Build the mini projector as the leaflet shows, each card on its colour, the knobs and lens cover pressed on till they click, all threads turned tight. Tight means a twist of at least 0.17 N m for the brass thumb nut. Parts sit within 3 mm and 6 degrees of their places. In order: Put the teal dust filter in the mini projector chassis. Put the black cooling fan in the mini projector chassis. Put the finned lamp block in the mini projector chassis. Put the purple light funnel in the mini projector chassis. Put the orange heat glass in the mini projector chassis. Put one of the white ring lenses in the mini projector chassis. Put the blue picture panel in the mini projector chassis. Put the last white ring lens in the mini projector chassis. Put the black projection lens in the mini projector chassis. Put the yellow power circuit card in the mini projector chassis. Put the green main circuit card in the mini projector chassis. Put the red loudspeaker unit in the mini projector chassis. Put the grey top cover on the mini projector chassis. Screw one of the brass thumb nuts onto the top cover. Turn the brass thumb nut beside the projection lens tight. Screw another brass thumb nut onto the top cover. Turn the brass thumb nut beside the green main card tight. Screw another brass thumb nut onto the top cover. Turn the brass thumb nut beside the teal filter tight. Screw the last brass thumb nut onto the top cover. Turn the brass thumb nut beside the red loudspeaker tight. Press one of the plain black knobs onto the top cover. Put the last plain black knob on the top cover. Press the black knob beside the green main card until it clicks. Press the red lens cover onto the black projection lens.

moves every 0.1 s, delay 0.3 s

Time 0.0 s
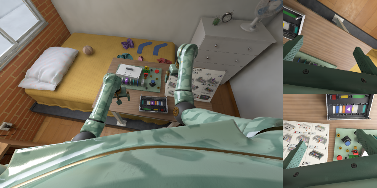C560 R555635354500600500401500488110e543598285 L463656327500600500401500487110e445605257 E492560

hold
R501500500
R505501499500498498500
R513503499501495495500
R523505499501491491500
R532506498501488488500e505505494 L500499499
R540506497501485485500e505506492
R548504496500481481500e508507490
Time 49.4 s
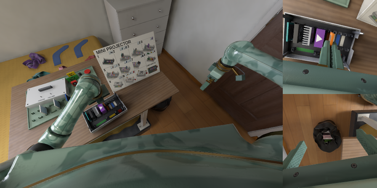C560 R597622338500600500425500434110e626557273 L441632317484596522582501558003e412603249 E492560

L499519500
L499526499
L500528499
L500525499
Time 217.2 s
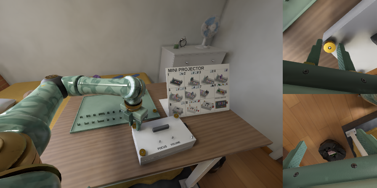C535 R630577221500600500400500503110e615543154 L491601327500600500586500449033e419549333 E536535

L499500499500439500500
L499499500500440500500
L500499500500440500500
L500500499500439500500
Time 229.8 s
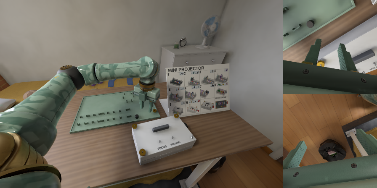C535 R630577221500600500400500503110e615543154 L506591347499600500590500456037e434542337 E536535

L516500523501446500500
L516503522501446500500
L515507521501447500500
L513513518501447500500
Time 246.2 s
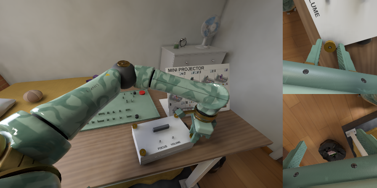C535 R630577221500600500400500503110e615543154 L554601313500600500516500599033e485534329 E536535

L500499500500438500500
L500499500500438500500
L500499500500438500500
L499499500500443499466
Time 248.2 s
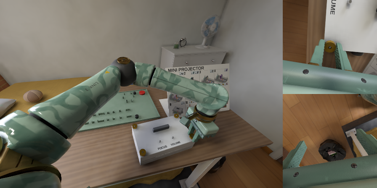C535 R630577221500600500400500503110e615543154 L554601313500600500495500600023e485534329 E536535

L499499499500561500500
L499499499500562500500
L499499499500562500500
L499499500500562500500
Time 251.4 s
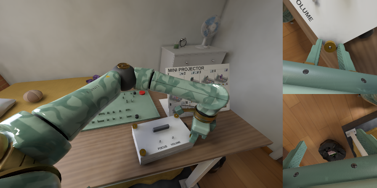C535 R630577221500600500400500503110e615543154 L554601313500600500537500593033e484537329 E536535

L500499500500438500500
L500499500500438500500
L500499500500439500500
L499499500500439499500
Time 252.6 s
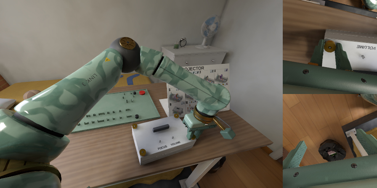C535 R630577221500600500400500503110e615543154 L554601313500600500401500483024e488518323 E536535

L500500500500562500500
L500500500500562500500
L500500500500562500500
L500500500500562500500
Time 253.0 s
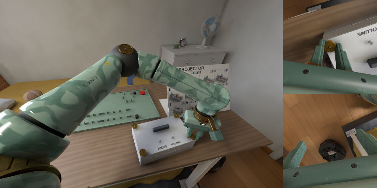C535 R630577221500600500400500503110e615543154 L554601313500600500408500539024e486524326 E536535

L500500500500562500500
L500500499500562500500
L500500499500561500500
L500500499500562500500
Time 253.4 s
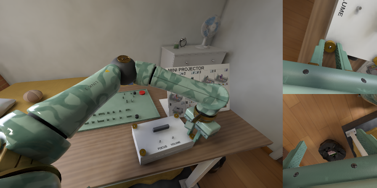C535 R630577221500600500400500503110e615543154 L554601313500600500473500596024e485532329 E536535

L500500499500562500500
L500500499500562500500
L500500499500561500500
L500500499499562500500
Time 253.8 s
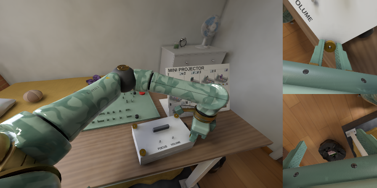C535 R630577221500600500400500503110e615543154 L554601313500600500558500581024e484540330 E536535

L500500499500562500500
L500500499500562500500
L500500499500562500500
L500500499500562500500
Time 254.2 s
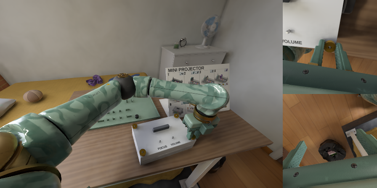C535 R630577221500600500400500503110e615543154 L554601313500600500600500506024e484548329 E536535

L500500499500562500500
L500500499500562500500
L500500499500563500500
L500500499500562500500
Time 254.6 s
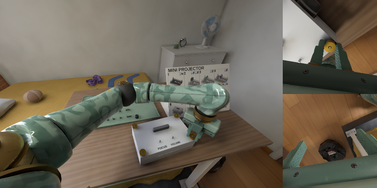C535 R630577221500600500400500503110e615543154 L554601313500600500567500425024e484555328 E536535

L499500499499557500504
L499500499499538500504
L500500499500516500500
L500500499
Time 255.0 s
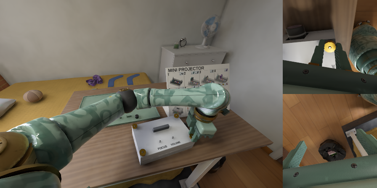C535 R630577221500600500400500503110e615543154 L554601313500600501485501401024e485561326 E536535

hold
hold
hold
hold
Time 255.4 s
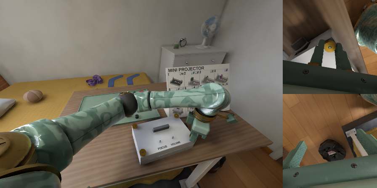C535 R630577221500600500400500503110e615543154 L554601313500600500452500412024e485564325 E536535

hold
L500500499500515500500
L500500499500527500500
L499500499500521500500
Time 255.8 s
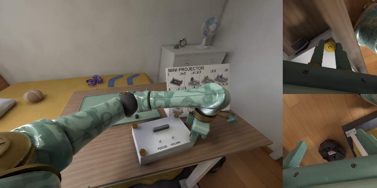C535 R630577221500600500400500503110e615543154 L554601313500600500452500412024e485564325 E536535

L499500500500508500500
L499500500499502500504
hold
L499500500500500500500
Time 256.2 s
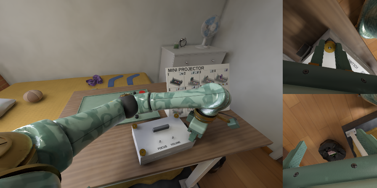C535 R630577221500600500400500503110e615543154 L554601313500600501432500427023e485565324 E536535

hold
hold
L499500500500510500500
L499500500500520500500
L500500500500517500500
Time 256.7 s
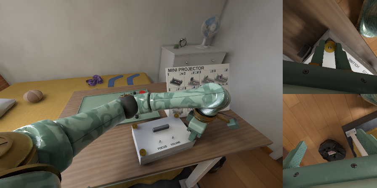C535 R630577221500600500400500503110e615543154 L554601313500600500430500428022e485566324 E536535

L500500499
hold
hold
L500500499500501500511
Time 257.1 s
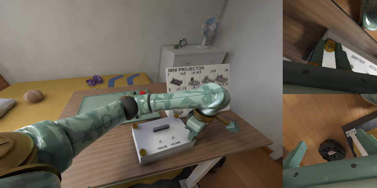C535 R630577221500600500400500503110e615543154 L554601313500600500419500442023e486567324 E536535

hold
hold
hold
L499493500
L498481501
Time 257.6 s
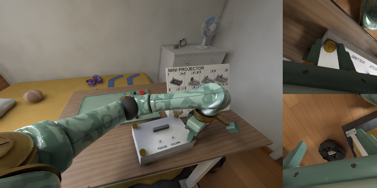C535 R630577221500600500400500503110e615543154 L554602313500600500418500443034e486567324 E536535

L488475508500490500500
L472476518500472500500e473476521
L458483528500456500500e457478525
L449491534500449500500
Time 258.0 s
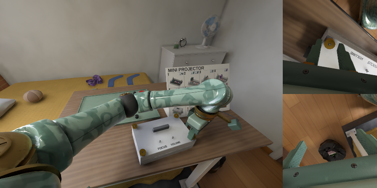C535 R630577221500600500400500503110e615543154 L553597313500600500418500442034e486564325 E536535

L446497536500446500500
L445500536499446500500
L444500537499445501500
L444500538499445501500
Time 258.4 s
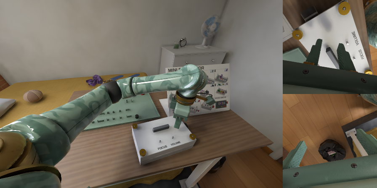C535 R630577221500600500400500503110e615543154 L536591325500600501468501405034e470555334 E536535

L445500537500446501500
L446501536500447500500
L452507532500451500500
L462517525500457501500
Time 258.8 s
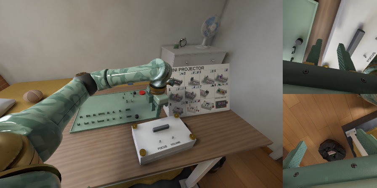C535 R630576221500600500400500503110e615543154 L513591341500600500545499411034e445549338 E536535

L474524517500465501500
L486525509500473501500
L495519503500483500500
L499509500501492500500
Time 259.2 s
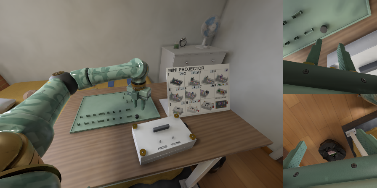C535 R630576221500600500400500503110e616543154 L495596353500600500591500459034e426547335 E536535

hold
hold
hold
L500508501
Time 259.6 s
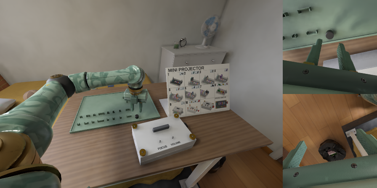C535 R630576221500600500400500503110e615543154 L493602355500600500598500480034e423550334 E536535

L500517502
L499523502
L499523502
L500519501500500500500
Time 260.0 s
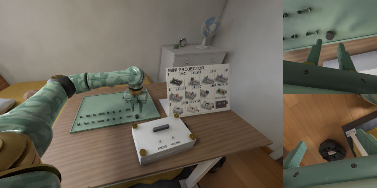C535 R630577221500600500400500503110e615543154 L493605355500600500598500479034e423550334 E536535

L500514500
L500508499
L500502499500500500500
hold
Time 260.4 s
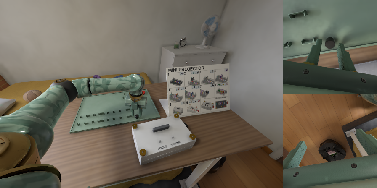C535 R630576221500600500400500503110e615543154 L493613356500600500598500479034e424554334 E536535

L500499500500500500466
hold
hold
hold
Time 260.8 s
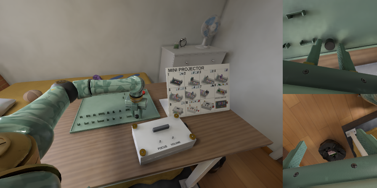C535 R630577221500600500400500503110e615543154 L493615356500600500598500479034e424555334 E536535

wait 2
L500487500
L501473498
L506460492500499500500
L514456484
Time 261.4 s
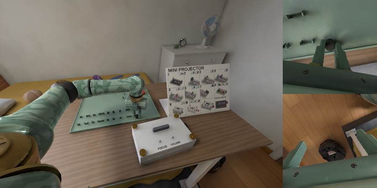C535 R630577221500600500400500503110e615543154 L493615356499600500598500479020e424555334 E536535

L525458473500498500500
L535465463
L540476456499498501500
L543484453499498500500
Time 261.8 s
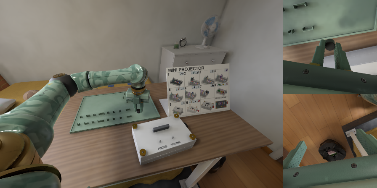C535 R630576221500600500400500503110e616543154 L497598351500600500598500480020e426549335 E536535

L543491453500498500500
L542495454500498500500
L539497458499498499500
L533499464499498499500
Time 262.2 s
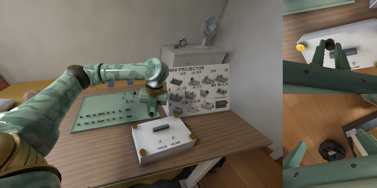C535 R630577221500600500400500503110e615543154 L514589333500600500599500483020e440542338 E536535

L526499472
L518500480
L510500489
L503500496
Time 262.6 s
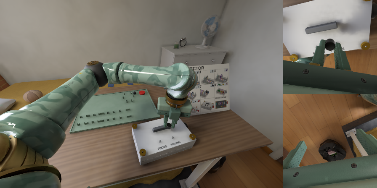C535 R630577221500600500400500503110e615543154 L529588316499600500599501486020e459538338 E536535

hold
hold
hold
L500509500
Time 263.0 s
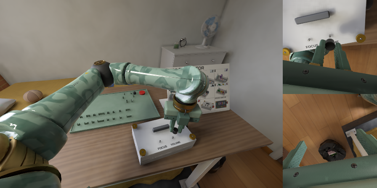C535 R630577221500600500400500503110e615543154 L533588312500600500599500486020e465538337 E536535

L500518500
L499519501
L499515500500498500500
L500510499500492500500
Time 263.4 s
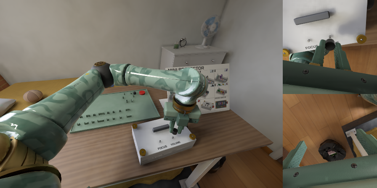C535 R630577221500600500400500503110e615543154 L533591313500600500599500486020e465539337 E536535

L500506498501485500500
L500503499500481500500
L500503499500481500500
L500503500500481500500
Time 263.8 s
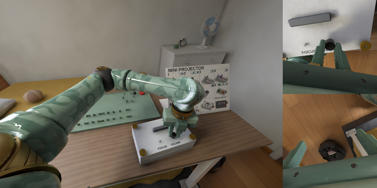C535 R630576221500600500400500503110e615543154 L533597312500600500600500494020e465543337 E536535

L499503500500482500500
L500501500500489500500
L499500500500496500500
hold
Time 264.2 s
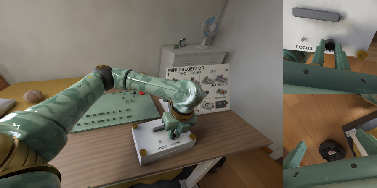C535 R630577221500600500400500503110e615543154 L533598312500600500598500522020e465541337 E536535

hold
L500504499
L500508499
L500510500
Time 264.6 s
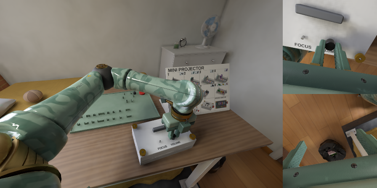C535 R630577221500600500400500503110e615543154 L533598312500600500596500528020e465541337 E536535

L500511500
L499512500
hold
hold
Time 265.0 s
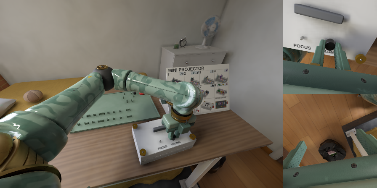C535 R630577221500600500400500503110e616543154 L533600313500600500596500528020e465542337 E536535

hold
L499504500
L499499500
L500498500
hold
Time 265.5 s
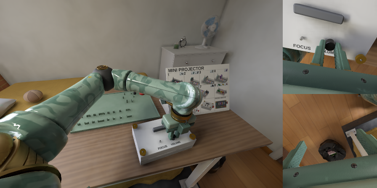C535 R630577221500600500400500503110e616543154 L533600313500600500596500528020e465542337 E536535

hold
hold
L499497500500500500510
hold
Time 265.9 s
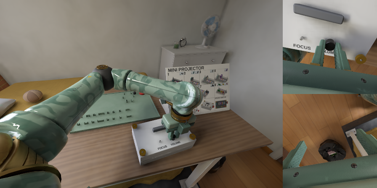C535 R630576221500600500400500503110e615543154 L533600312500600500596500528020e465542337 E536535

L499498499
hold
L500499500
L499488502
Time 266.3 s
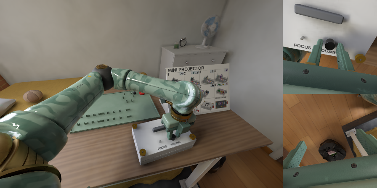C535 R630576221500600500400500503110e615543154 L533599313500600500596500528030e465541337 E536535

L497478504500496500500
L493479512501484498500
L489486521502472496500
L486493527501466495500
L485497527501465495504
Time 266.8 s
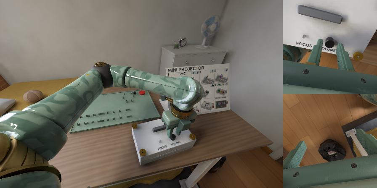C535 R630577221500600500400500503110e615543154 L532595313500600500595500530030e464538337 E536535

L485500527500464495500
L485500528500464494500
L485499528499464493500
L485499527499465493500
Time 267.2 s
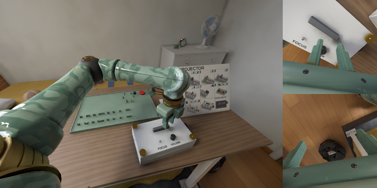C535 R630576221500600500400500503110e615543154 L527591323506600503572494569032e454534338 E536535

L486499527498465493500
L486499528497465493500
L486499528497466493500
L485500528496465492500
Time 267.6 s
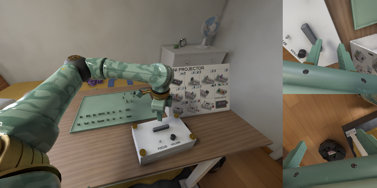C535 R630576221500600500400500503110e615543154 L521591335513599507528490596034e442534338 E536535

L485500527496465492500
L485499527495465492500
L486498527495466491500
L486499528494466490500
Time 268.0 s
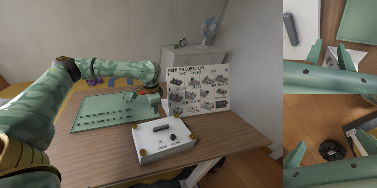C535 R630576221500600500400500503110e615543154 L516591347520598510476495597034e433534337 E536535

L486500527493467490500
L485499528493467490500
L485499527493467490500
L486499527492466490500
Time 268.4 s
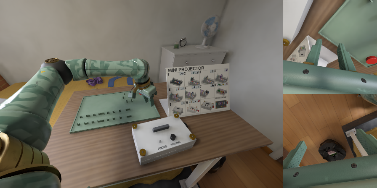C535 R630577221500600500400500503110e615543154 L510591358526596514432508573034e425536335 E536535

L486499527491467490500
L485499527490467489500
L485499527490468488500
L485499527490468488500
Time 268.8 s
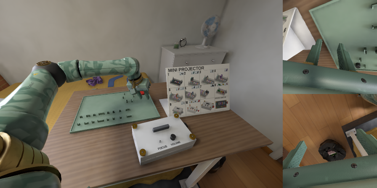C535 R630576221500600500400500503110e615543154 L504591370532593517409526531034e419537333 E536535

L486499527489468488500
L486498528489469488500
L486498528488469488500
L485499527488469487500
